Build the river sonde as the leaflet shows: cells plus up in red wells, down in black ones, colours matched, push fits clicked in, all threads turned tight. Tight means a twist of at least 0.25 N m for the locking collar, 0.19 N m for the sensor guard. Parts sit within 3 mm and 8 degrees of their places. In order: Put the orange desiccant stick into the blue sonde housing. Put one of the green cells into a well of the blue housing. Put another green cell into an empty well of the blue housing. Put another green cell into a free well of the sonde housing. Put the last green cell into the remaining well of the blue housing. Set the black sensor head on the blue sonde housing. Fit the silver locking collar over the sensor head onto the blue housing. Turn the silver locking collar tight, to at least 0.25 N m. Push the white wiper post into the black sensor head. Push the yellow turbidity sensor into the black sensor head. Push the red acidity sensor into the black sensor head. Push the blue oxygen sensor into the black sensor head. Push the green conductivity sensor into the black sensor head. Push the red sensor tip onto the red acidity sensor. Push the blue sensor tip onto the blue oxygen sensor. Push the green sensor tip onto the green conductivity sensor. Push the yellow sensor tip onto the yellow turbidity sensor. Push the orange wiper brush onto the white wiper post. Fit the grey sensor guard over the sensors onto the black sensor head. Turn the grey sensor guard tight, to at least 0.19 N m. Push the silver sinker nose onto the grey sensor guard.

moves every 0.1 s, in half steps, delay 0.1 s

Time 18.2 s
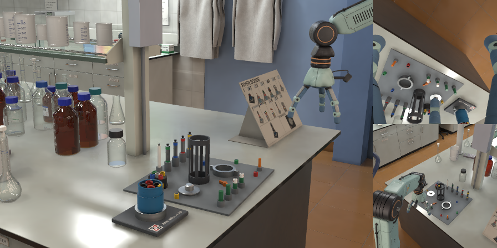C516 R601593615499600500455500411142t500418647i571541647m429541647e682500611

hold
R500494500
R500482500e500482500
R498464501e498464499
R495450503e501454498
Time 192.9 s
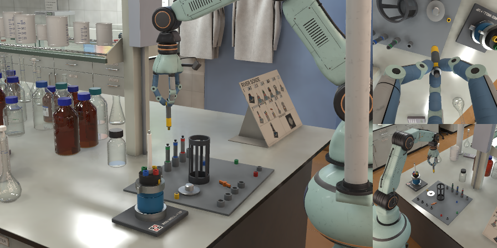C516 R483582610500600501434501425009t500489646i512507646m490507646e562494584

R477488397500496500500
R477494397498494499500
R479502399
R479514406498496499500
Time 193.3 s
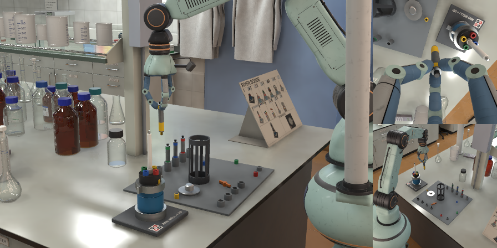C516 R479580587501600501437501422009t500490646i512507646m490507646e561493576

R482526419
R487546445499498502500
R495560472
R498552491
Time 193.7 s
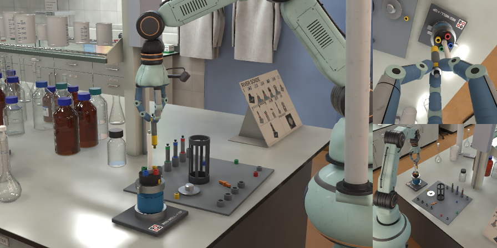C516 R475586570501600501439501421009t500490646i512507646m490507646e557495569

R501538498
R500518500
hold
R500500500
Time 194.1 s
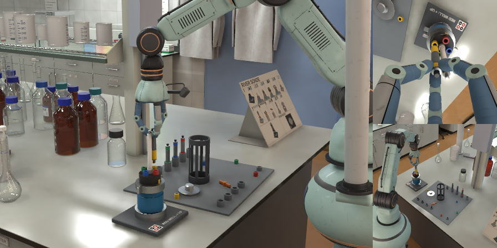C516 R475594569500600500439500421009t500490646i512507646m490507646e554497569

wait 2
R501502502498500499500
R501504502496500501500t500518489i474486481
R501506502
R501506502498500501500
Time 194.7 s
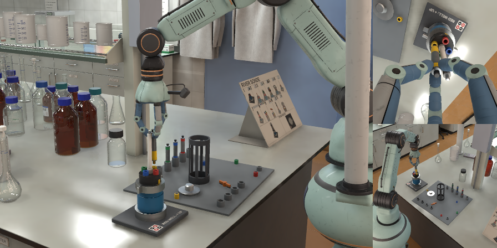C516 R475595569500600499439499421009t500489646i512507646m490507646e554497570

R501510502498500501500
R500514500
R500516500
R500516500
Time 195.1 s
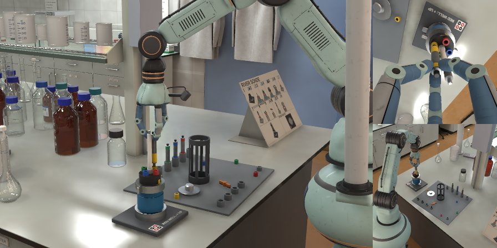C516 R475597569499600497439497421009t500489646i512507646m490507646e554497570

R500518500
R500518500
R502520501
R500524500
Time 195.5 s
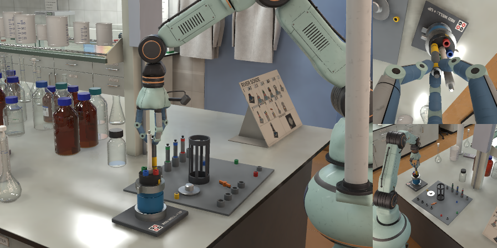C516 R475600569499600497439497421009t500490646i512507645m490507646e553498570

Rt500520488i476486483m524485482
hold
R501514498
R501504498
R501496498
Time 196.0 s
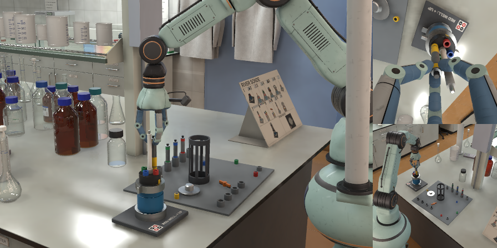C516 R475600570498600497439497421009t500490645i512507645m489506645e553498570

R501490498
R501490498
hold
R501490498
hold
Rt500516491i481489488m519489487
R500494500t500506498i493496497m507496497
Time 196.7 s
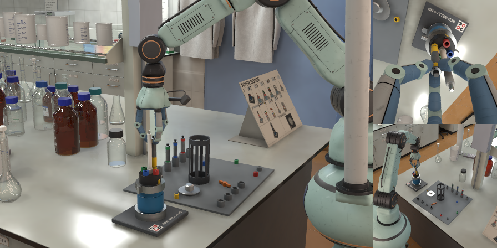C516 R475599569499600498439498421009t500489646i512507645m489506646e553498570

R500496500t500499500i501501500m499501500
Rt500497500i502502500m497502500
Rt500496499i504503499m496502499
R501486498t500494499i505503500m495503500
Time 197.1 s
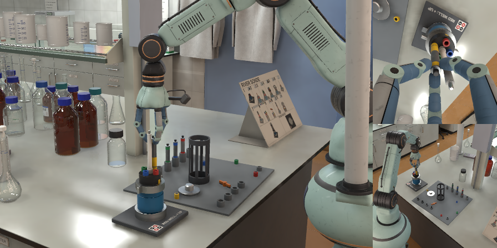C516 R475599569499600497439497421015t500486647i514508646m487507646e553498570

R502470501i503502501
R503456505i501500501m498502501
R503448511
R507454537500498500500t500499501
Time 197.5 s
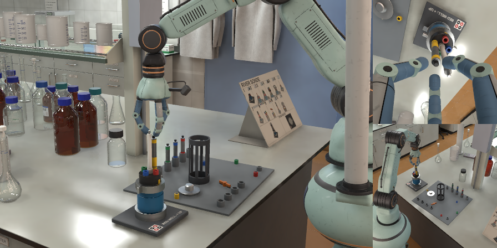C516 R476591570499600497439497421024t500480646i518510647m483510646e555496570

R512470565500496500500
R514490588501496498500
R516506597501496498500m499500500
R517518602502496501500
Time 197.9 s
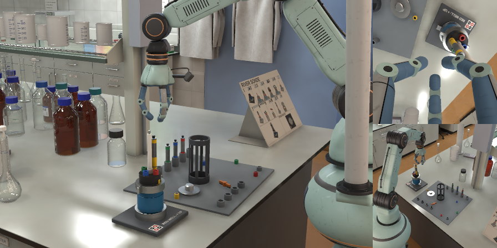C516 R478586585499600497441497419024t500480647i518510647m483510647e559494575

R519524602502496501500i500501500
R519528600502496499500
R517530600502496499500
R517530600502496501500
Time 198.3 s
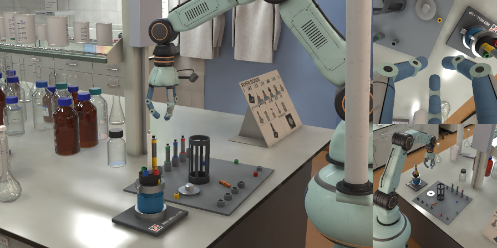C516 R482592607500600498444498417025t500480647i517510647m482510647e558496583

R517530600502496501500
R518528598502496501500
R519530600500496500500
R517530602502496501500
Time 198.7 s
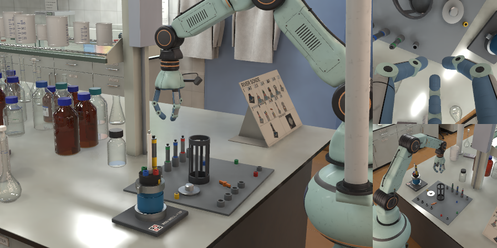C516 R485598629499600498446498416025t500480647i517511647m482510647e557500593

R517530600502496499500
R519532600502496499500
R519532600502496501500
R518534598502496501500
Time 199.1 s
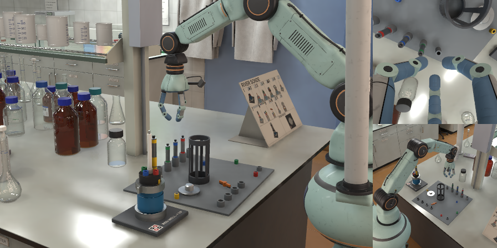C516 R489605651500600499449499414025t500480647i517511647m482510647e555508604

R517536593502496501500
R516542591502496501500
R513544584502496501500
R514552574502496501500
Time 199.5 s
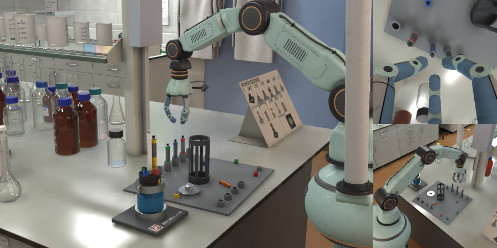C516 R492613671500600499452499412025t500480647i517511647m482510647e553519616

R511556559
R505548536
R502536515
R501518502502500501500
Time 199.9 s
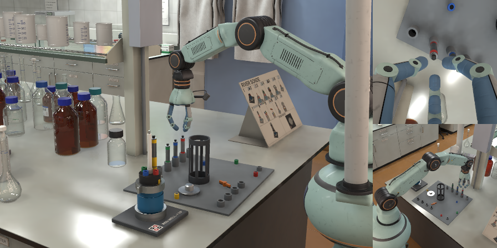C516 R494624682500600499453499412025t500480647i517511647m482510647e552531625

R500506500
hold
R500500500
R500502500
R500510500
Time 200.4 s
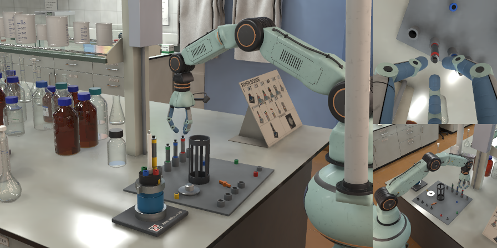C516 R494625682500600500453500412025t500480647i517511647m482510647e552532625

R500520500
R500530500
R500536500
R500530500
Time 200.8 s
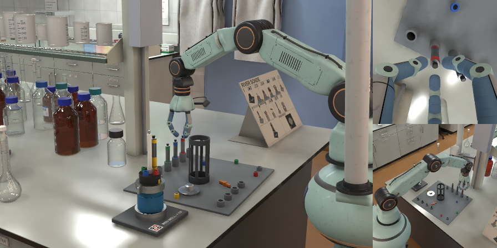C516 R494630682500600500453500412025t500480647i517511647m482510647e551534626

R500518500
R501508498
hold
hold
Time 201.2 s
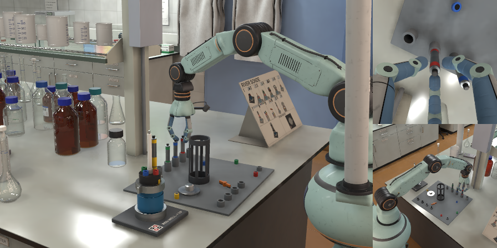C516 R494634682500600500453500412025t500480647i517511647m482510647e550537626

Rt500506500i496497500m505497500
hold
Rt500506500i496497500m505497500
Rt500506500i495497500m505497500
Rt500506500i495497500m505497500
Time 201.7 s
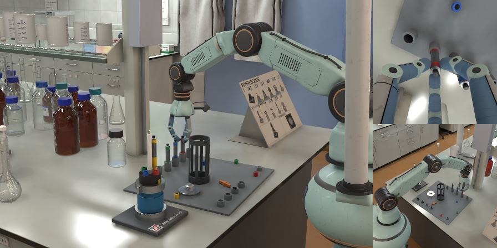C516 R494634682500600500453500412015t500485647i514508647m486508647e550536626

Rt500502499i498499499m502499499
Rt500509495i488493493m512493493
Rt500516490i479488485m521488485
R500498500t500521487i474485480m526485480
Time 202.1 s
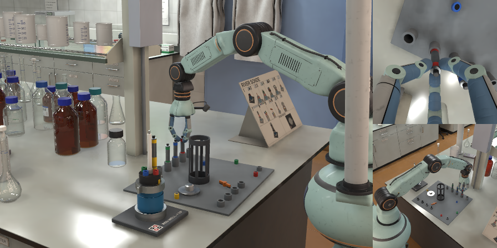C516 R494634682500600500453500412012t500488647i513508647m488507647e550536626

R500484500
R500466500t500519488
R500452500m526487481
R500442500
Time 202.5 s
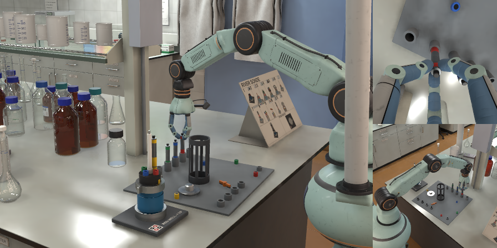C516 R494630682500600500453500412009t500489646i512507646m488505646e551535626

R499430496
R497422489
R494418467500498500500
R491416448
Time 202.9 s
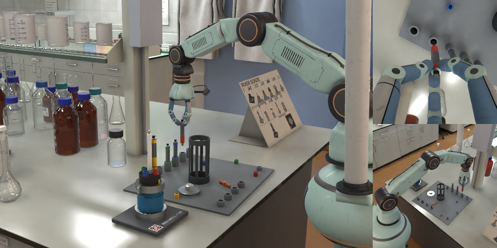C516 R494616681500600500453500412009t500489646i512507646m489506646e553527623

R489422431500496500500
R487432422
R485434413499498498500
R486438412499496498500t500518489i475484481m526488481
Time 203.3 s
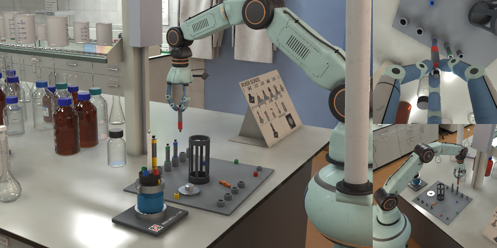C516 R492599667499600501455500411009t500489646i512507646m489506646e556513613

R486442410
R485444405498496499500
R484446403
R485450401500496500500
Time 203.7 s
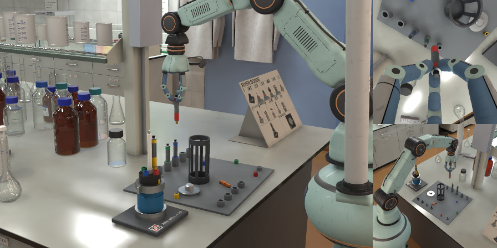C516 R489586647500600501457501410009t500489646i512507646m489506646e559502601

R485452401
R485450401498496499500
R485450401498496499500m527489482
R484454403
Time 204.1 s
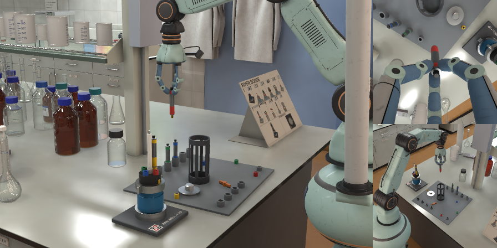C516 R486575625500600501460501409009t500489646i512507646m489506646e563495589

R485454401498496499500
R485456401
R483458400500496500500
R483462400
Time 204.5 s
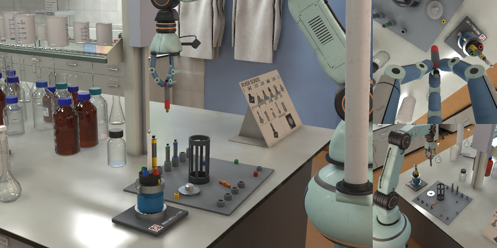C516 R483565604500600501462501408009t500489646i512507646m489506646e565491580

R485464401498496499500
R485468399498496499500
R485478401498496499500
R484490403
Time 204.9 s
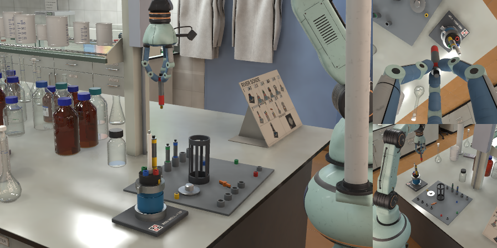C516 R480557582500600501464501407009t500489646i512507646m489506646e565489573

R487516414500498500500
R489542433500498500500
R493568463498498499500
R497582489
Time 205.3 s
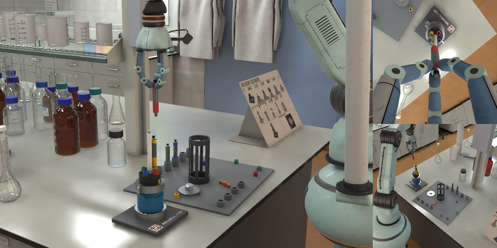C516 R477560564500600501466502406009t500489646i512507646m489506646e563491567

R500588500
R502588501
R502588501
R502584501
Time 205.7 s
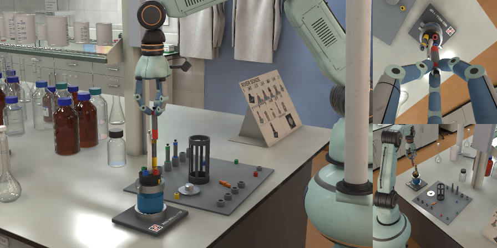C516 R477579562501600501467501406009t500489646i512507646m489506646e559493566

R502564501
R500540500
R500520500
Rm527490482
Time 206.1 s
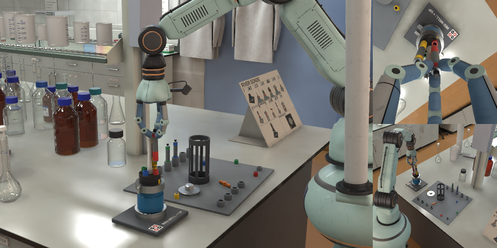C516 R477593562500600500467501406009t500489646i512507646m489506646e555496566

hold
hold
R499502502498500501500
R501504502
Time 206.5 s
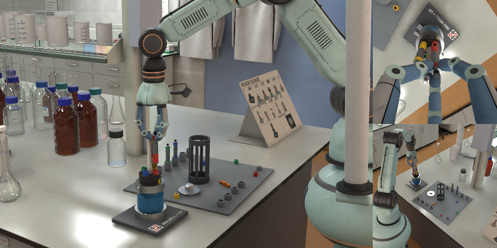C516 R477594562500600500467501406009t500489646i512507646m489506646e555496566

R501504502496500501500
R501506502496500501500
R501510502
R500514500
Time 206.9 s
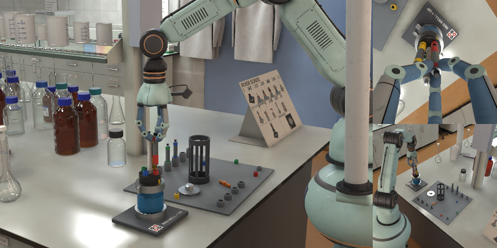C516 R477595562499600498467498406009t500489646i512507646m489507646e555496567

R500516500
R500518500i473487481m526488482
R500516500
R500516500t500517490i472488480m524486482
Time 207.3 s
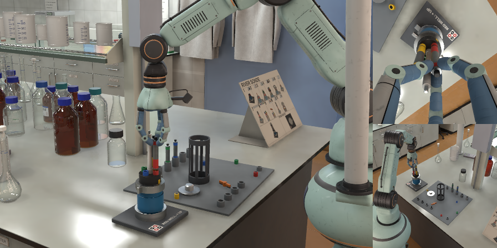C516 R477599562500600497467497406009t500490646i513505646m491509646e554497567

R500520500t500515492i474490483m522487485
R500524500t500517490i471489480m524485482
Rt500518489i473487482m523483482
hold
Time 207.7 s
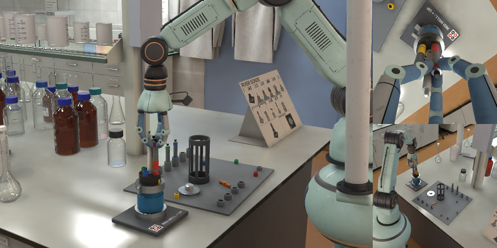C516 R477600563499600497467497406009t500490645i513505645m491509645e554497567

R501512498
R501504498
R500496500
R500490500
R500488500
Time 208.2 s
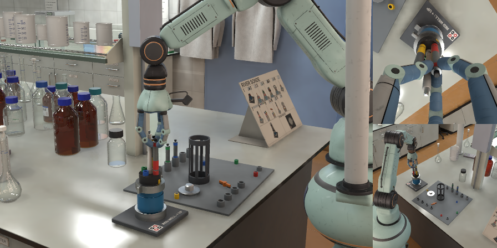C516 R477600563499600497467497406009t500489645i514505646m491508645e554497567

R502490499
hold
hold
R501494498t500515491i479490487m518488487
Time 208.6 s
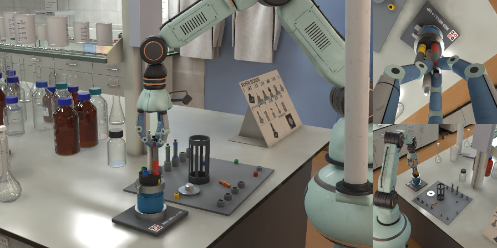C516 R477599563500600498467498406009t500489646i513505646m490508646e554497567

R502496499t500505497i493496496m507496496
Rt500499500i501501500m499501500
R503496497t500497500i503502500m497502500
R503496495t500496500i504503500m496502500
R503496495t500494500i504504500m494502500
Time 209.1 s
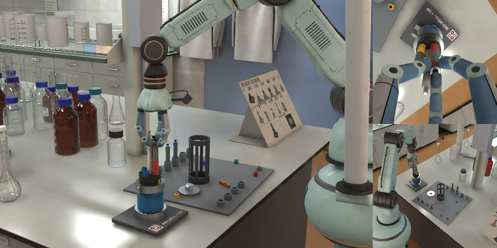C516 R477599562499600497467497406015t500485646i516506646m488509646e554497567

R502484499t500493500i502503500
R500470500t500496500i500502500
R500452500m499500500
R501440504i500501500
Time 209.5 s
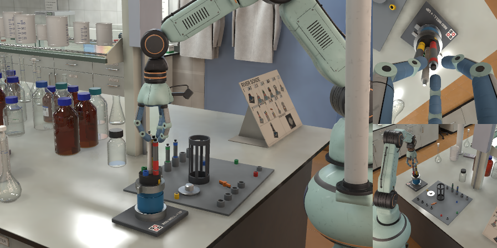C516 R477594562499600497467497406025t500479646i518509646m483511646e556495567

R502438525500504500500
R505448551501510498500
R508468579501516498500
R511492594501518498500
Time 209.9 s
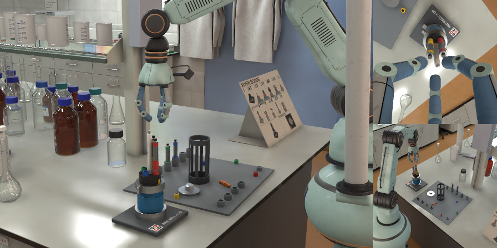C516 R478582569499600498462498408026t500479646i518510646m483511646e560492569

R509510600501520498500
R509520600502520501500
R509526600502520501500
R512530598502520499500
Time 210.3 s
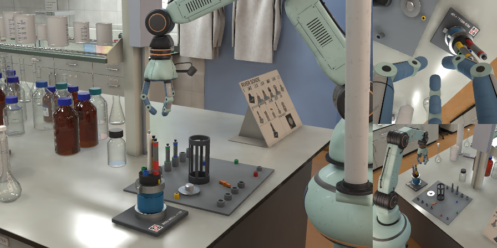C516 R480584591499600498449498414026t500479646i518510646m483511646e561493577

R511534600502520499500
R511536600502520501500
R510536598502520501500
R510538598502520499500
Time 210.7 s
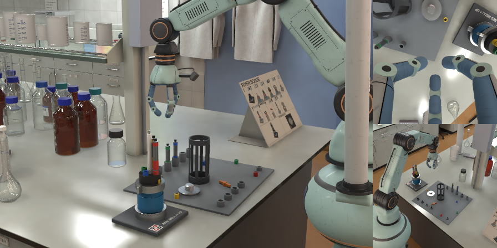C516 R482591613500600498436498423026t500479646i518510646m483511646e558496586

R510538598502518499500
R511540600502518501500
R512540598502520501500
R510540596502520501500
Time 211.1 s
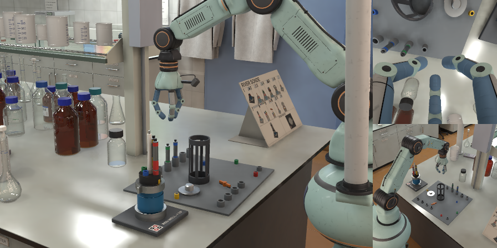C516 R484600634500600499426499433026t500479646i518510646m483511646e555503596

R509542593502520501500
R510544589502518501500
R510550587502516501500
R509552583502516501500
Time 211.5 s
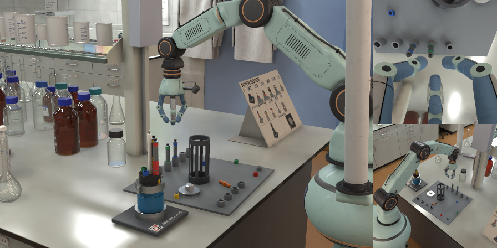C516 R486609655500600499417500444026t500479646i518510646m483511646e552513607

R507556570502514501500
R506562555502512501500
R504552534
R502536515502504501500
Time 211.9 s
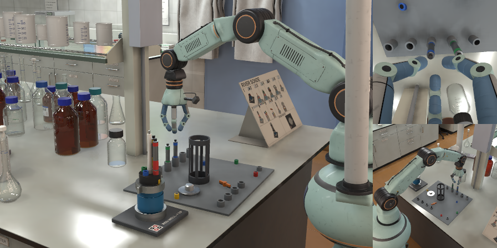C516 R487622669500600499412500453026t500479646i518510646m483511646e549525617

R501518504
hold
hold
hold
R498510499
